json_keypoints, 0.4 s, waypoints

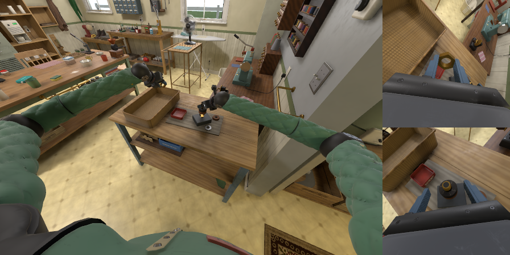R 870 17 976, 64 43 -64, 56 -83 0, 82. L 901 307 1089, 73 -20 -65, 10 -91 39, 35. Base. Camera 145 13 1486, 70 9 -71, 13 -99 0
{"right": {"points": [793.3, -34.3, 1052.6, 841.5, 59.5, 976.0, 898.2, -25.1, 975.8]}, "left": {"points": [813.3, 331.1, 1167.1, 903.7, 281.4, 1099.9, 898.5, 331.8, 1078.2]}, "base": [0.0, 0.0, 0.000]}

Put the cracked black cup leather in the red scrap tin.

{"right": {"points": [796.6, -32.1, 1047.1, 844.9, 61.7, 970.5, 901.6, -22.9, 970.4]}, "left": {"points": [813.3, 331.5, 1166.9, 902.2, 297.8, 1092.9, 900.2, 316.1, 1085.0]}}
